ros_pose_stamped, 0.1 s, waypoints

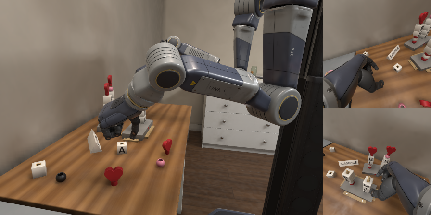R 492 -66 158, -3 41 -91, 100 2 -2, 27, tips 15 18 124, 15 76 125, 6 43 74, -10 40 66, -21 39 60. L 448 276 109, 4 -40 -92, -100 -10 0, 23, tips 15 -21 124, 15 -73 125, 6 -44 74, -10 -40 66, -21 -39 60. Base. Camera 262 718 321, 18 -94 -28, -98 -19 2
right_pose: {position: {x: 0.4919, y: -0.0657, z: 0.1582}, orientation: {x: -0.685, y: -0.698, z: -0.139, w: 0.155}}
right_gripper: {position: 0.0270}
right_thumb: {thumb_x: 0.0154, thumb_y: 0.0177, thumb_z: 0.1242}
right_index: {index_x: 0.0152, index_y: 0.0760, index_z: 0.1254}
right_middle: {middle_x: 0.0063, middle_y: 0.0435, middle_z: 0.0744}
right_ring: {ring_x: -0.0097, ring_y: 0.0401, ring_z: 0.0662}
right_little: {little_x: -0.0214, little_y: 0.0390, little_z: 0.0597}
left_pose: {position: {x: 0.4477, y: 0.2757, z: 0.1093}, orientation: {x: 0.725, y: -0.658, z: 0.151, w: 0.136}}
left_gripper: {position: 0.0225}
left_thumb: {thumb_x: 0.0149, thumb_y: -0.0206, thumb_z: 0.1241}
left_index: {index_x: 0.0151, index_y: -0.0727, index_z: 0.1253}
left_middle: {middle_x: 0.0065, middle_y: -0.0436, middle_z: 0.0741}
left_ring: {ring_x: -0.0100, ring_y: -0.0401, ring_z: 0.0660}
left_little: {little_x: -0.0209, little_y: -0.0387, little_z: 0.0596}
base: {forward: 0.0000, left: 0.0000, turn_left: 0.000}

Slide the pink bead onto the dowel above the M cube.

right_pose: {position: {x: 0.4899, y: -0.0869, z: 0.1690}, orientation: {x: -0.690, y: -0.693, z: -0.140, w: 0.154}}
right_gripper: {position: 0.0268}
right_thumb: {thumb_x: 0.0155, thumb_y: 0.0169, thumb_z: 0.1242}
right_middle: {middle_x: 0.0063, middle_y: 0.0435, middle_z: 0.0746}
right_ring: {ring_x: -0.0098, ring_y: 0.0403, ring_z: 0.0656}
right_little: {little_x: -0.0215, little_y: 0.0391, little_z: 0.0597}
left_pose: {position: {x: 0.4325, y: 0.2677, z: 0.1007}, orientation: {x: 0.746, y: -0.633, z: 0.156, w: 0.132}}
left_gripper: {position: 0.0223}
left_thumb: {thumb_x: 0.0150, thumb_y: -0.0206, thumb_z: 0.1246}
left_index: {index_x: 0.0150, index_y: -0.0731, index_z: 0.1254}
left_middle: {middle_x: 0.0057, middle_y: -0.0434, middle_z: 0.0733}
left_ring: {ring_x: -0.0101, ring_y: -0.0411, ring_z: 0.0646}
left_little: {little_x: -0.0213, little_y: -0.0387, little_z: 0.0598}
base: {forward: 0.0000, left: -0.0002, turn_left: 0.000}
